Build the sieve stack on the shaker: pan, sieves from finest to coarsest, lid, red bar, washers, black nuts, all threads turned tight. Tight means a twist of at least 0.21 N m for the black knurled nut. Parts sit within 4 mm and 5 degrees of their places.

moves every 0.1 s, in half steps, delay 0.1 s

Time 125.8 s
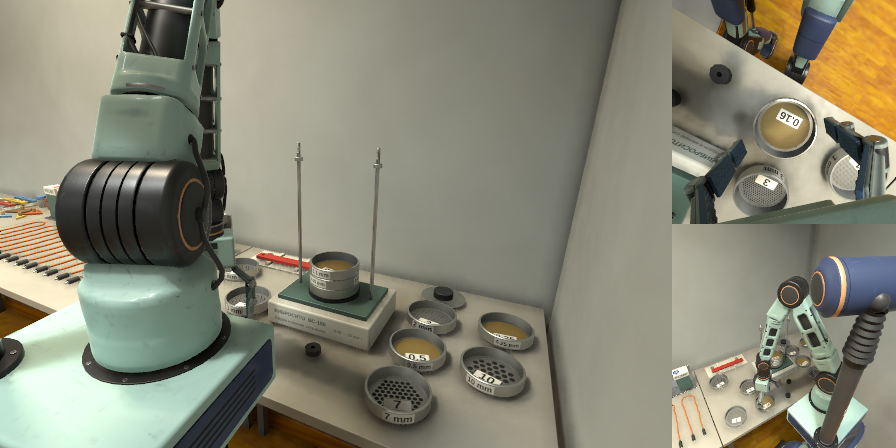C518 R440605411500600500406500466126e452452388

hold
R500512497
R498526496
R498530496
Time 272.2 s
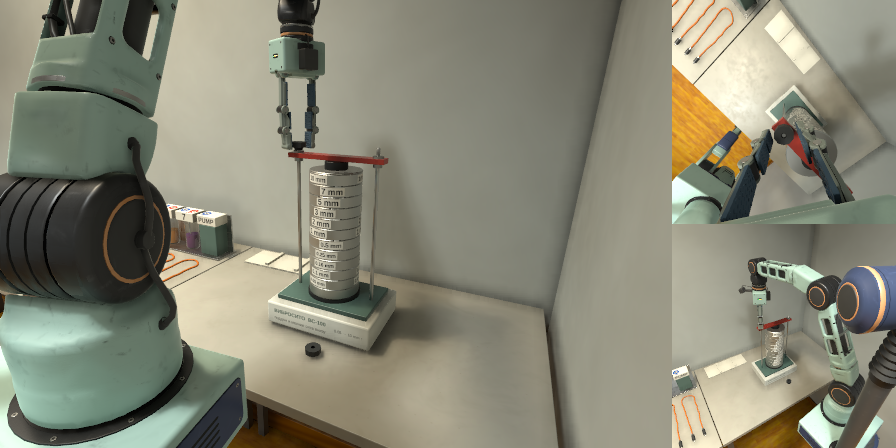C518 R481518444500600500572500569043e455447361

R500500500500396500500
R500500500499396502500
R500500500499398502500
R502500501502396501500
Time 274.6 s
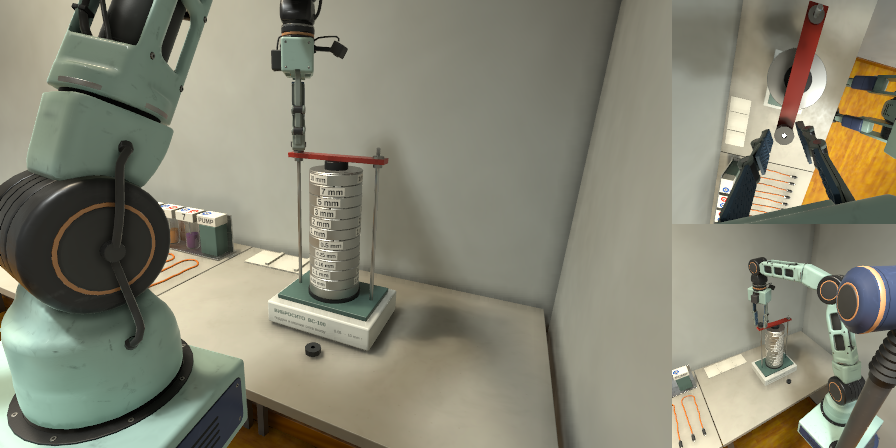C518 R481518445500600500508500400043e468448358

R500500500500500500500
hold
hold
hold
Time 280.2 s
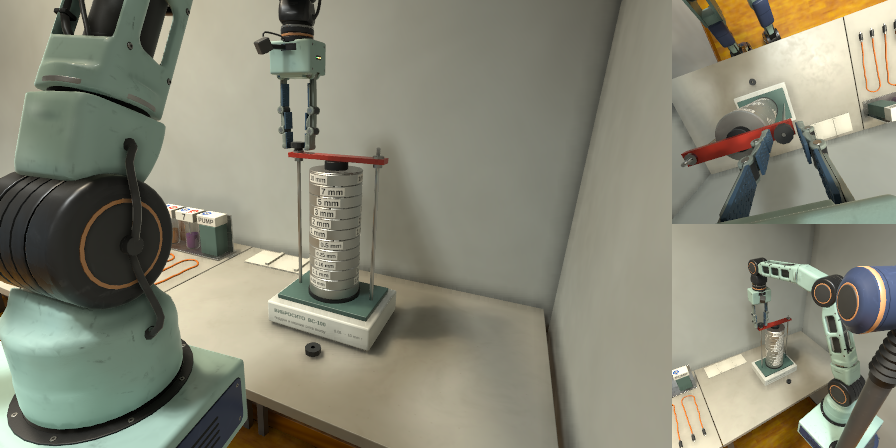C518 R481518445500600500408500538043e461447360

R500500500500396500500
R501500498500396500500
R501500498500396500500
R500500500500396500500
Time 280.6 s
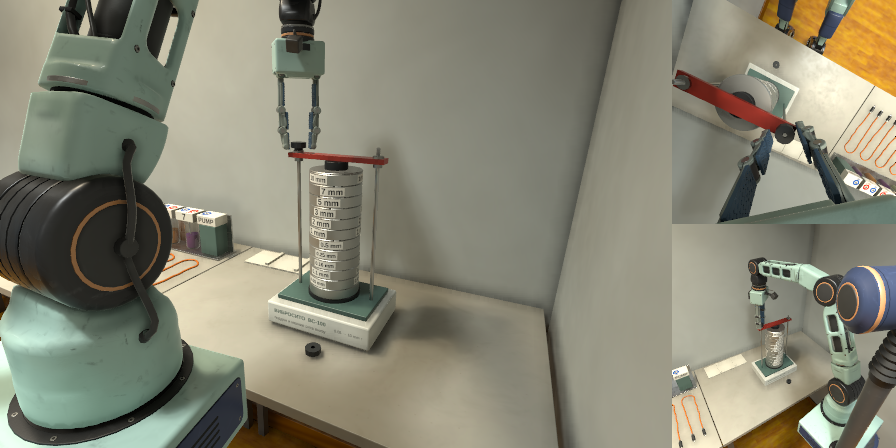C518 R481518444500600500408500461043e463447359

R500500500500396500500
R500500500502396501500
R500500500502396501500
R500500500500396500500
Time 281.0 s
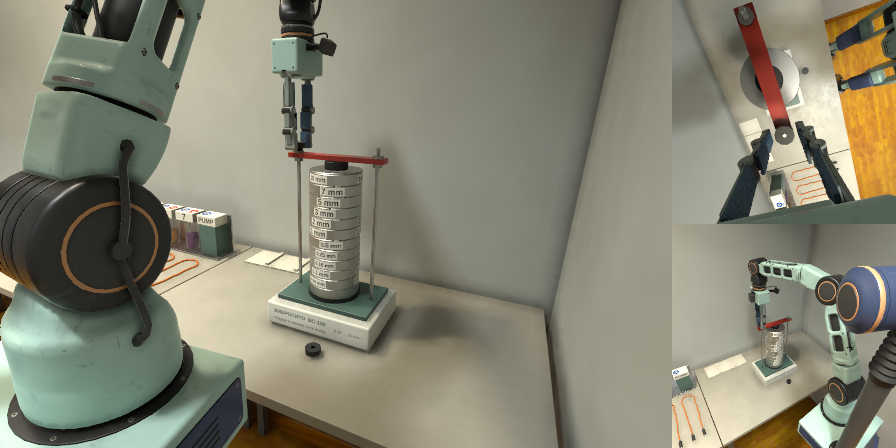C518 R481518444500600500463500407043e466448359

R500500500500402500500
R500500500500418500500
R501500498500438500500
R500500500500466500500
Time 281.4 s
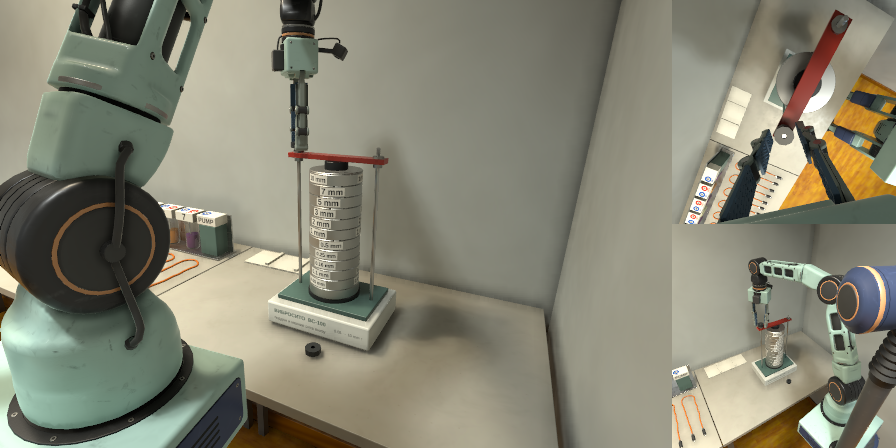C518 R481518444500600500534500406043e468448358

hold
hold
R500500500500500500477
hold
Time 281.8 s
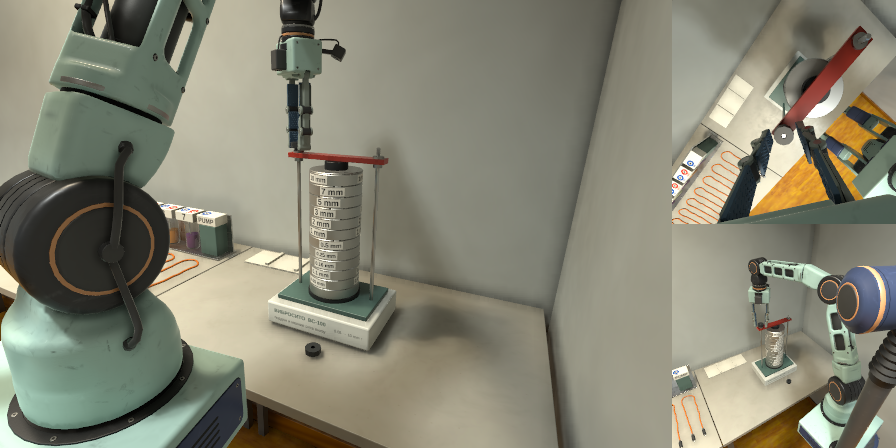C518 R481518444500600500548500412043e469448358

hold
hold
hold
hold
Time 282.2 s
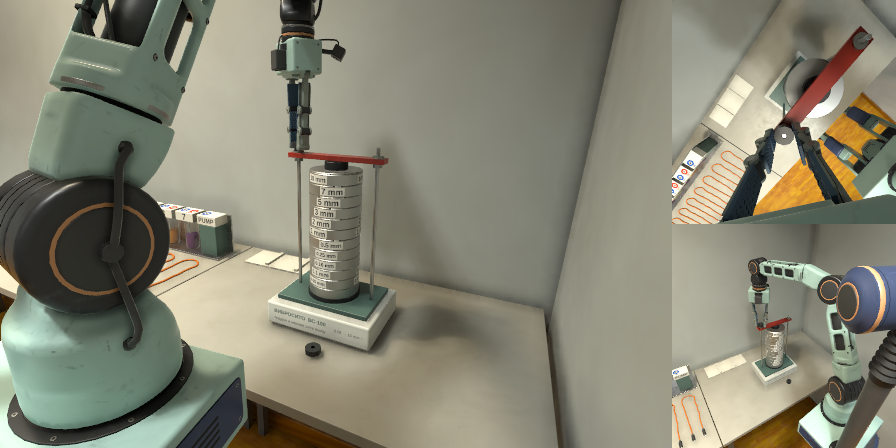C518 R481518445500600500548500412030e469448358

R500500500500508500500
R500500500500546500500
R500500500500586500500
R500500500500604500500
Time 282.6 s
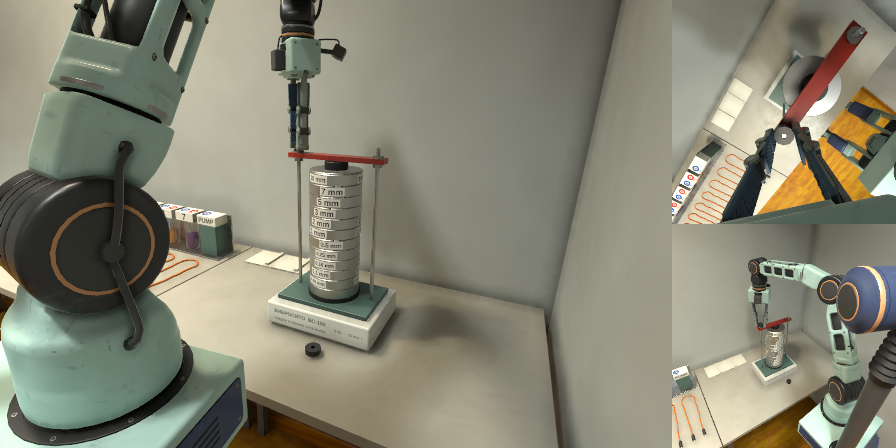C518 R481518445500600500534500406030e468448359

R500500500500608500500
R500500500498608499500
R500500500498606499500
R500500503500608500500
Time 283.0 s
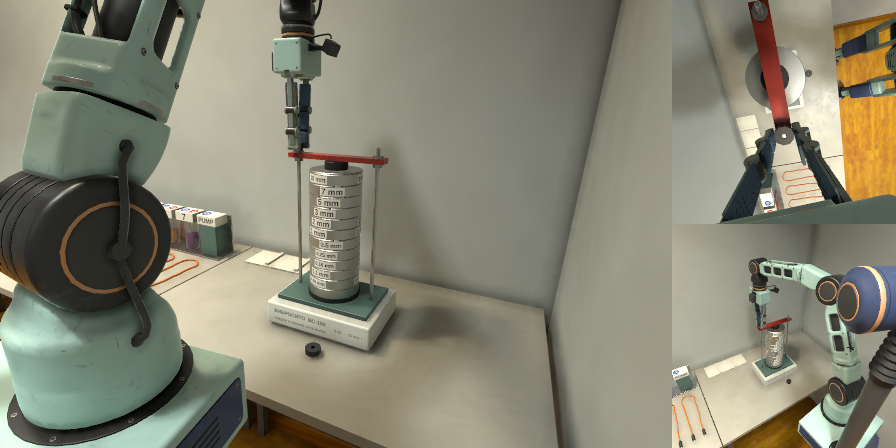C518 R481518444500600500456500410030e465447359

R500500503500608500500
R500500503500608500500
R500500503500608500500
R500500503499606502500e498502506
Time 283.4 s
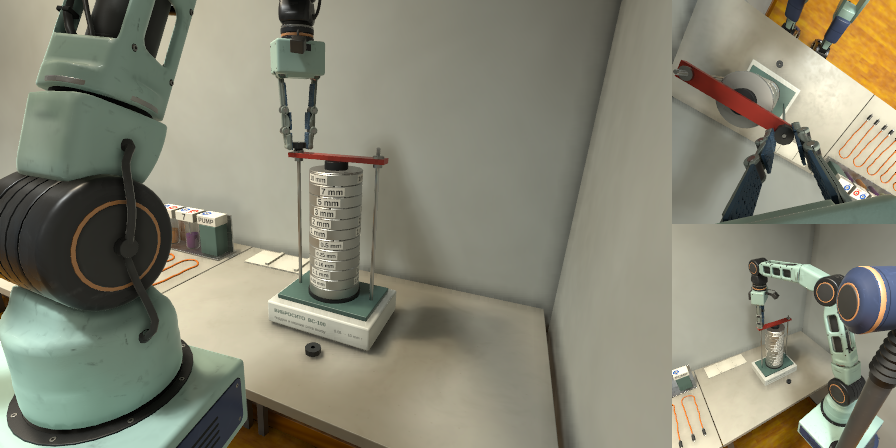C518 R481518444500600500404500472030e462447359

R500500503499608502500
R502500504500606500500
R502500504500608500500
R503500503500608500500
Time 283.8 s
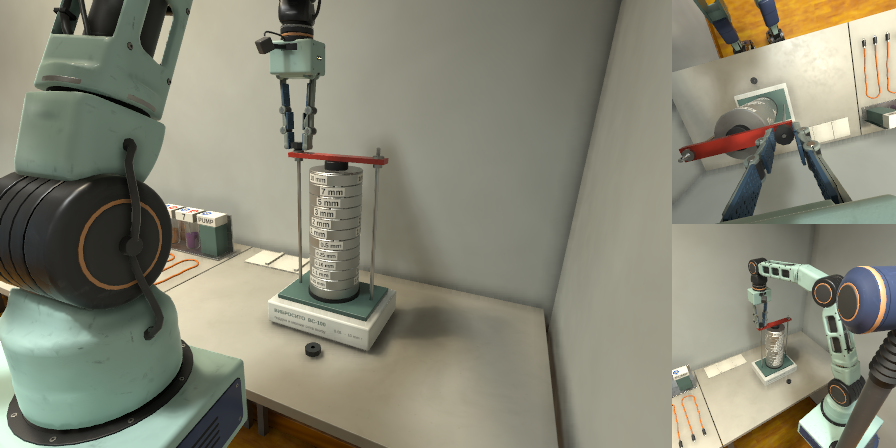C518 R481518444500600500414500550030e460447360

R503500503500608500500
R503500503500606497500
R503500503500608497500
R502500501498610499500
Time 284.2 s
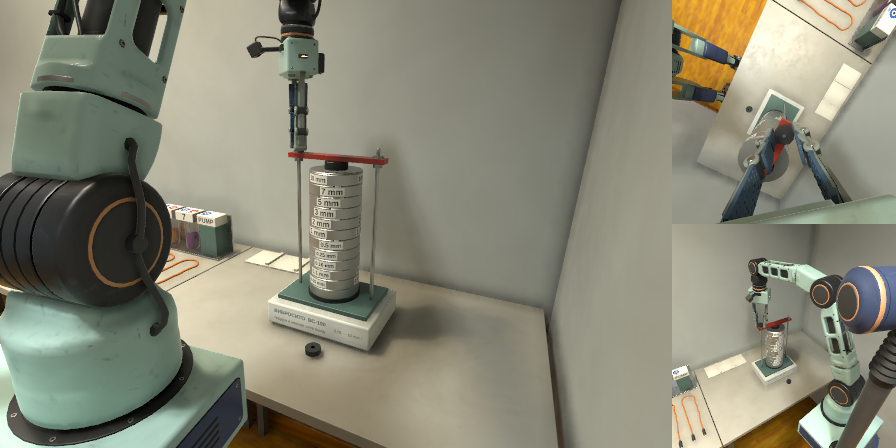C518 R480518444499600500477500597030e458447360

R502500501498608499500
R502500501498606499500
R502500501500606500500
R502500501500594500500
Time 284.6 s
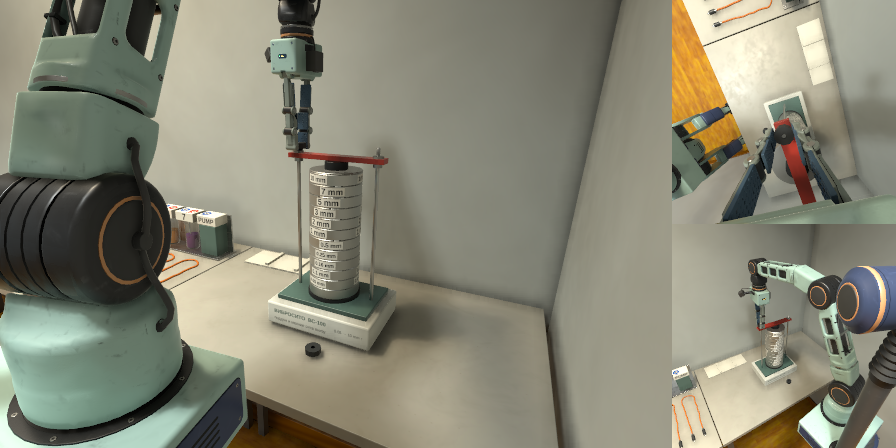C518 R481518444500600500556500583030e455447361

R502498501501578498500
R500498503498562499500
R500498503498548499500
R500498503501528498500
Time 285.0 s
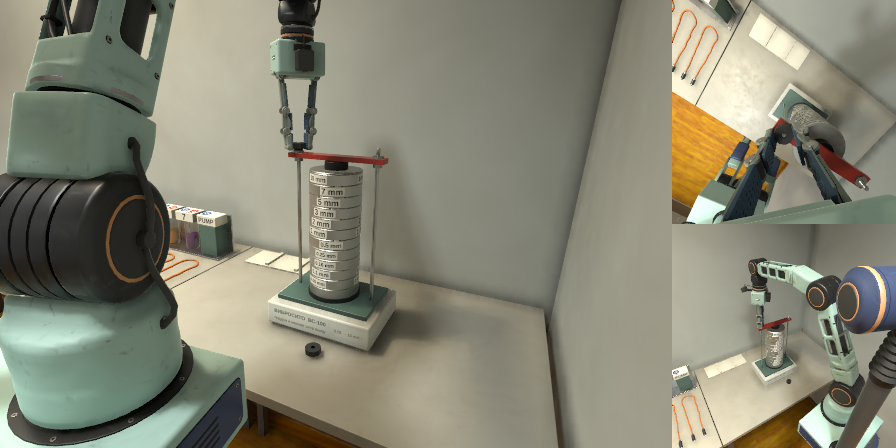C518 R481519444500600500593500537029e453447362

hold
hold
R502498501500504500519
hold
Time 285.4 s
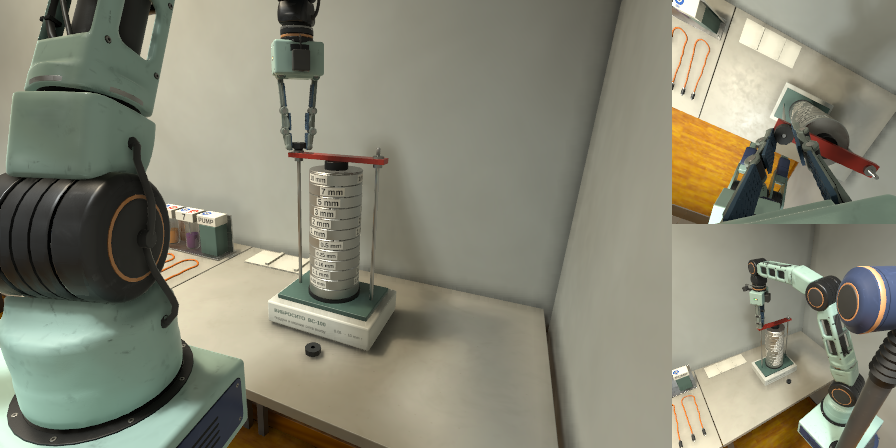C518 R481519444500600500596500527029e453447362

hold
hold
hold
hold
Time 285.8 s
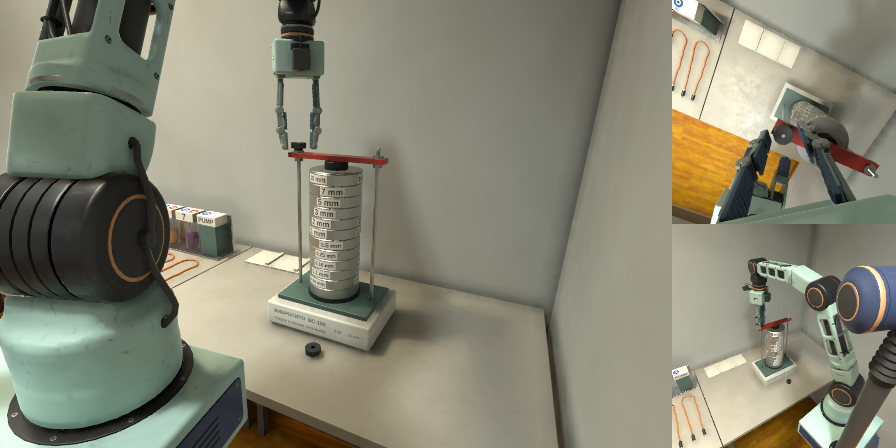C518 R481518445500600500597500526048e453447362

R498498499
R498480499
R498464499
R502464489500490500500
R505478473500478500500
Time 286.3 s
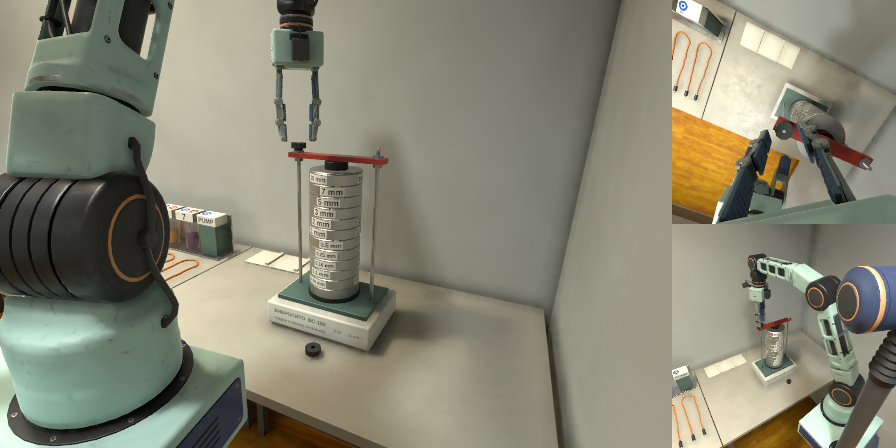C518 R481513444500600500596500527048e453447362

R507494448500458500500
R504512427500436500500
R500530413500420500500
R496544410499410502500
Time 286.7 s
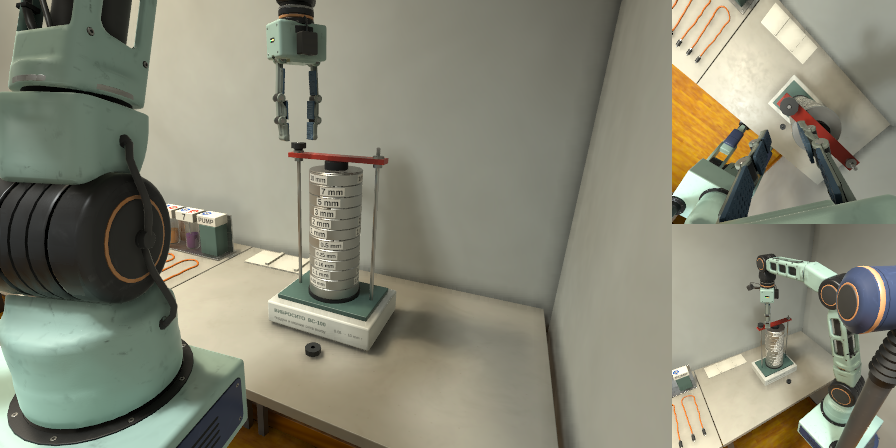C518 R482514431500600500579499561048e453443352

R495562420499406502500
R499580433500404500500
R506590450500408500500
R514596465497412500500
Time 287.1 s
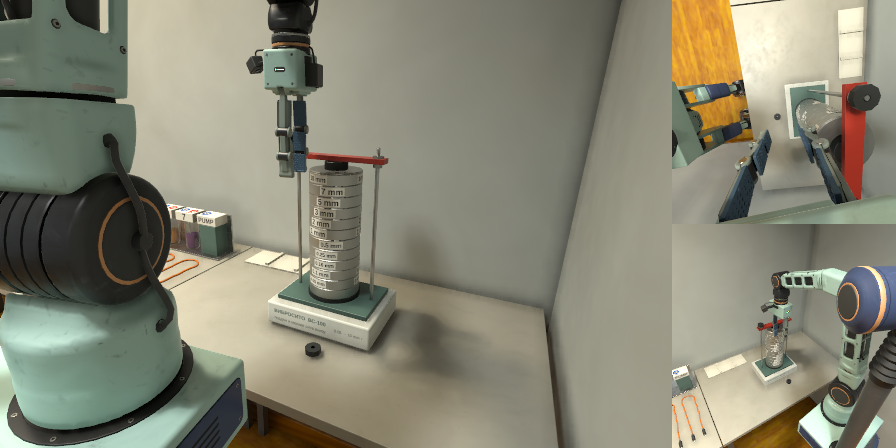C518 R481529415500600501520499598048e451439336

R519604472497412500500
R518604476500414500500
R515602479500416500500
R516604482500418500500
